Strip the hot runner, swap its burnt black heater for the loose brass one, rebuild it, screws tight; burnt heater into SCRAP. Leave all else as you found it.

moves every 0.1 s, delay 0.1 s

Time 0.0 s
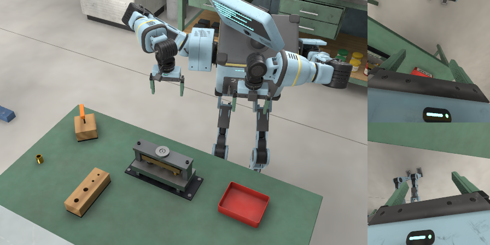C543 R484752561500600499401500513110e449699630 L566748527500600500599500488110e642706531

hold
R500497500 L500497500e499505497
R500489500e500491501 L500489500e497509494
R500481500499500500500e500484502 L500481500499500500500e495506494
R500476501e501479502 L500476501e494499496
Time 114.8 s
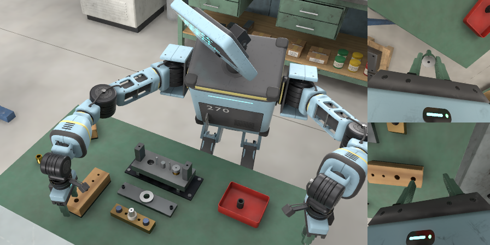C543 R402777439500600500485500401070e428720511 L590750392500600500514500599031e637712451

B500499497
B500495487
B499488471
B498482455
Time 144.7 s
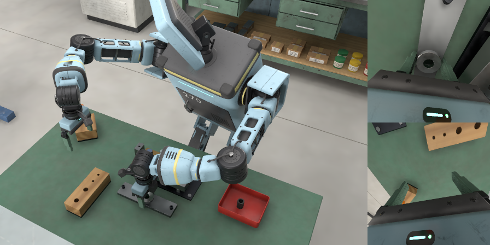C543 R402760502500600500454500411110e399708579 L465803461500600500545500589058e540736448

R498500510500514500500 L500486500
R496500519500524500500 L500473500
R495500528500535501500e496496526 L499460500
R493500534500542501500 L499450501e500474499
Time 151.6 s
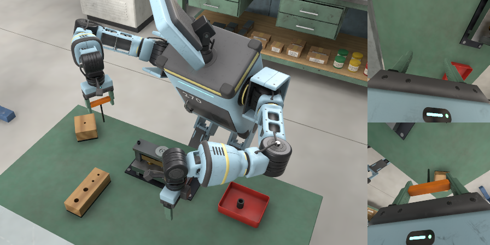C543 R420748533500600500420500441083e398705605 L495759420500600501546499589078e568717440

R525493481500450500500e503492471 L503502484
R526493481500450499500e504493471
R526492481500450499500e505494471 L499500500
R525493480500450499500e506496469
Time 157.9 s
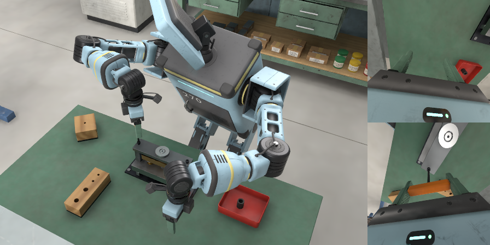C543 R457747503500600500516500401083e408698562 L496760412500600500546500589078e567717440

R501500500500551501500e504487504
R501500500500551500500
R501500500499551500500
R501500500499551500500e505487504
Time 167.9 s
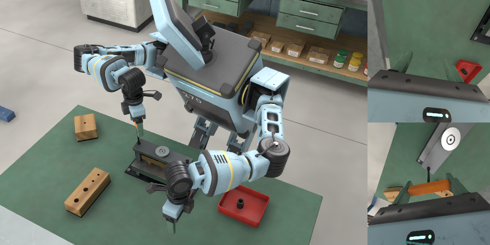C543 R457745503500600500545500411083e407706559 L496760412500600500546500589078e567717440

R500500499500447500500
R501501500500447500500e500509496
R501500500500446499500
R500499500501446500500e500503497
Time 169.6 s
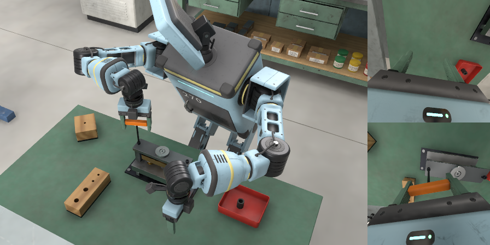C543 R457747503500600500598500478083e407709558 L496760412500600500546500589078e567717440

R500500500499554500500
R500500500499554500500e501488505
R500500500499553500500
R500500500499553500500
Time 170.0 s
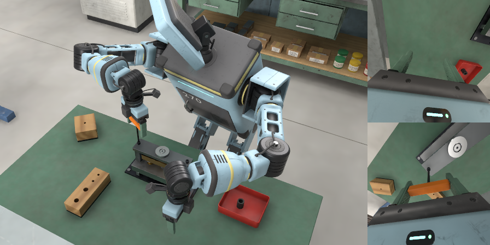C543 R457747503500600500550500414083e407704560 L496760412500600500546500589078e567717440

R501500500500554500500e501489505
R501500500500554500500
R501500500499554501500
R501500500499554501500e503488504
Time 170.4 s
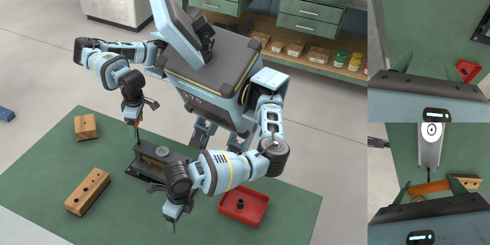C543 R457747503500600500471500404083e408700562 L496760412500600500546500589078e567717440

R501500500499553500500
R500500500499553500500e503488505
R500500499499554500500
R501500499499554500500e505486504
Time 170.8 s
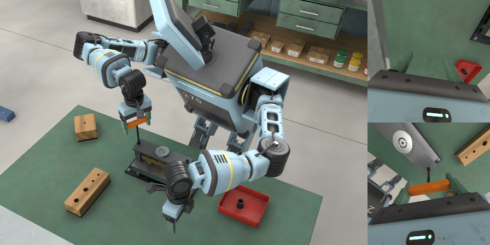C543 R457747503500600500410500456083e409695563 L496760412500600500546500589078e567717440

R501500499499554501500
R501500499499553501500
R500500499499553500500e506487504
R500500499499554500500
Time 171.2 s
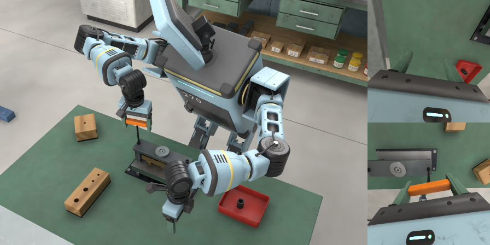C543 R458747503500600500407499536083e412689564 L497760412500600500546500589078e567717440

R500500499499554501500e508485504
R500501499499553501500
R500501499499553501500e509484504
R499501499500554501500
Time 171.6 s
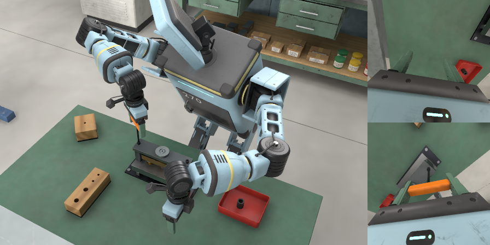C543 R458747503500600500462500593083e415683566 L497760412500600500546500589078e567717440

R499500499500550501500
R500497500500531501500
R500494500500507501500e499501501
R500495500500478500500e486521495
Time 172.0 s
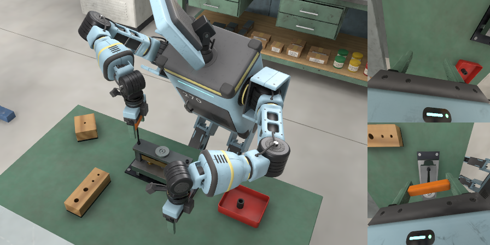C543 R458747503500600500529499596083e418677567 L497760411500600500546500589078e567717440

R500499500500456499500e482529493
R499500500500448499500
R500500501500447500500
R500500501500447500500e495512496
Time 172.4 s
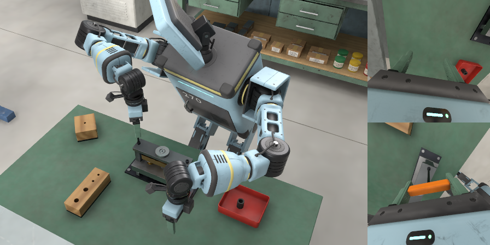C543 R457746503500600500476500597083e413687565 L496760412500600500546500589078e567717440

R500500501501447500500
R500500500501447500500
R499500500500446499500e495513497
R499500500500447499500
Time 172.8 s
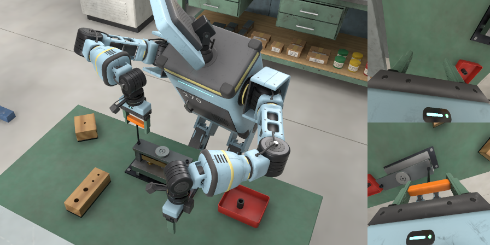C543 R458746503500600500413500549083e410693563 L497760412500600500546500589078e567717440

R500500500500449500500e499505498
R500500500501448500500
R500500500501447500500e498508497
R500500500500447500500
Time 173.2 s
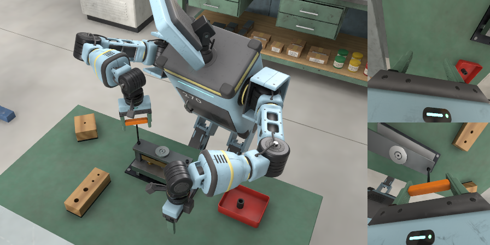C543 R457746503500600500404500471083e409697562 L497760412500600500546500589078e567717440

R500500500500446500500e497511497
R499500500501446499500
R500500499501446499500e498511496
R500500499500447500500
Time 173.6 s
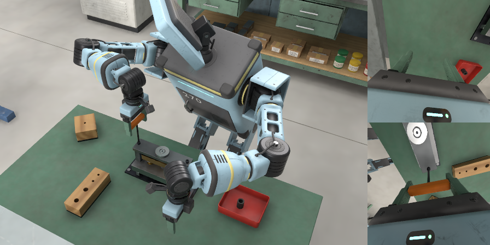C543 R457746503500600500456500410083e408702561 L496760412500600500546500589078e567717440

R500500499500447500500e499508497
R500500500500446500500
R500499500500446500500
R500500500501446500500e500508496
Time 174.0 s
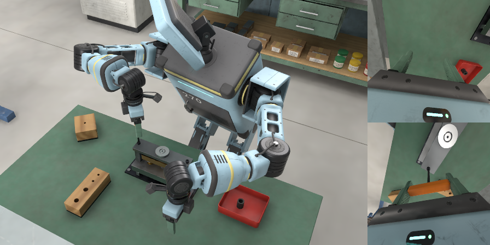C543 R457746503500600500536500407083e407706559 L497760412500600500546500589078e567717440

R501500499501447499500
R501500499500447499500
R500500499500446499500e499510497
R500500500500446500500
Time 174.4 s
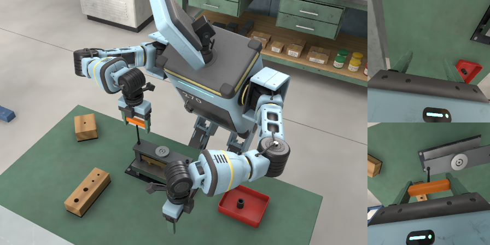C543 R457746502500600500593500462083e407711557 L497760412500600500546500589078e567717440

R501500500500449500500e501507496
R501502500500467500500e500500500
R500503500500488500500
R500503500e499495502
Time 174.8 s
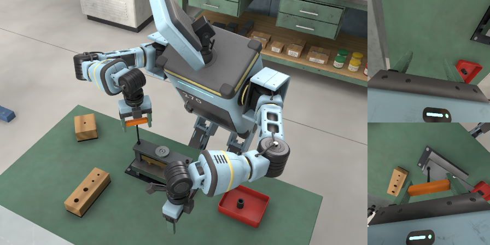C543 R457746502500600500595500530083e407713556 L497760412500600500546500589078e567717440

R500506501e499496502
Re500498502
hold
hold
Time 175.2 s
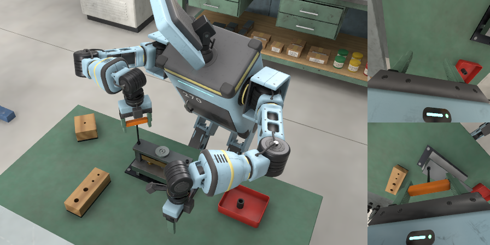C543 R457746502500600499595501532083e407711557 L497760412500600500546500589078e567717440

hold
R500497500
R500487500
R500480500e505481501
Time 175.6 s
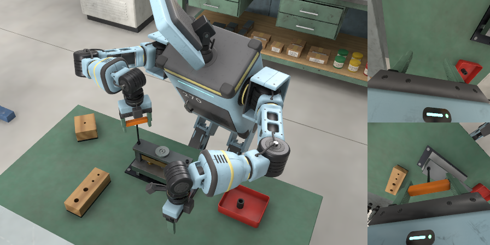C543 R457745502500600500595500532083e407711557 L496760412500600500546500589078e567717440

R501481500e505476504
R501488500e503485503
R500496500e501495501
Re500500500
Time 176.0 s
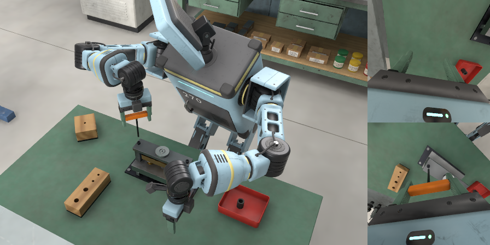C543 R458738502500600500595500532083e408703558 L497760412500600500546500589078e567717440

hold
hold
hold
hold
R500507500
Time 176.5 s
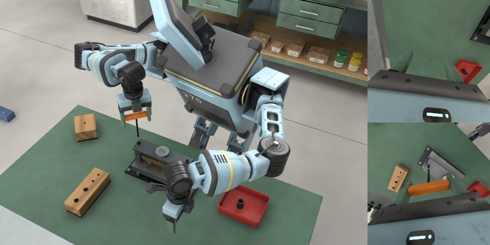C543 R457739502500600500595500532083e408703558 L497760412500600500546500589078e567717440

R500514500
R500516500
R500514500
R500510500
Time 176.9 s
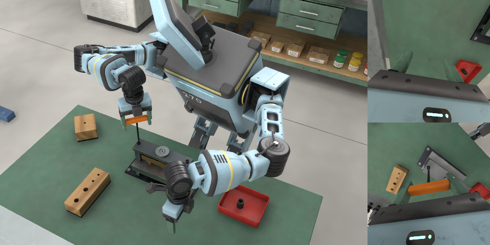C543 R457744502500600500595500532083e408706558 L496760412500600500546500589078e567717440

R500506500
R500505500
R500505500
R500504500
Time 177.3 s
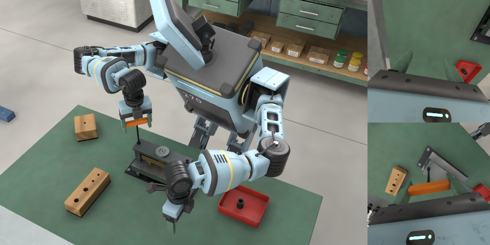C543 R457747502500600500595500532083e407708558 L496760412500600500546500589078e567717440

hold
hold
R500501500500522500500e501493502
R499501500500545500500
R499501500500553500500e500490505
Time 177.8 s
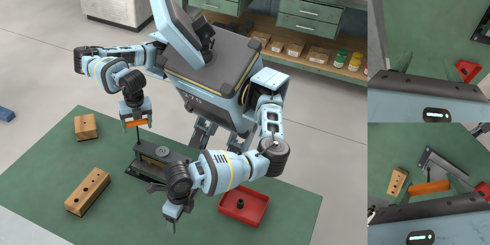C543 R457747502500600500598500519083e407707559 L496760412500600500546500589078e567717440

R499501500500554500500
R500500500500554500500e501490504
R500500501500554501500
R500500501500554501500e502487505
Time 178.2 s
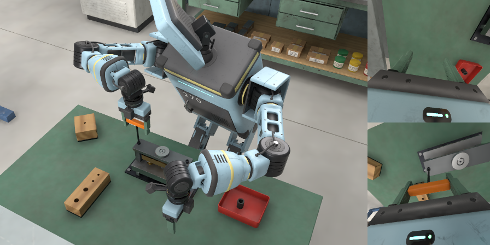C543 R457748503500600500581500441083e407703561 L496760412500600500546500589078e567717440

R500500501500553500500
R500500501500553500500
R500500501500553500500e503487505
R501500501500554500500
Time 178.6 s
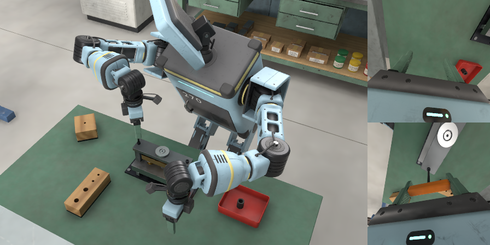C543 R457748503500600500512500401083e408698562 L496760412500600500546500589078e567717440

R501500501500554501500
R501500500500553501500e505487503
R501500500500553500500
R501500500500554500500e505486504
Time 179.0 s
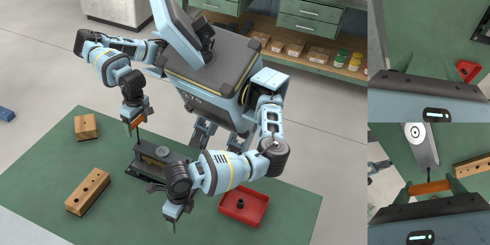C543 R457748503500600500436500423083e410692564 L496760412500600500546500589078e567717440

R501500500499554500500
R501500500500554500500e507485504
R501500500500553500500
R501500500500553501500
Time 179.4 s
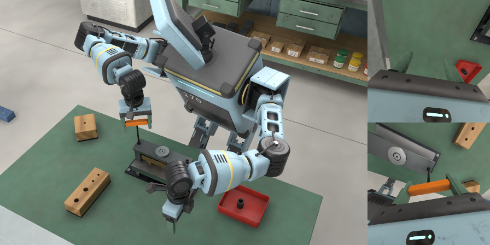C543 R457748503500600500400500495083e413686566 L496760412500600500546500589078e567717440

R501500500500554501500e509485503
R500500500499554500500
R500500500499553501500e511484504
R500500499500553501500
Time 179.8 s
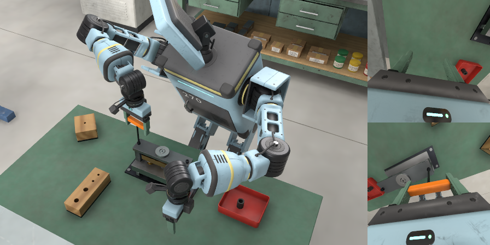C543 R458748503500600500428500570083e416680567 L497760412500600500546500589078e567717440

R500500499500554501500
R500500499500553501500e507492501
R499500499500549501500
R499497500500531501500
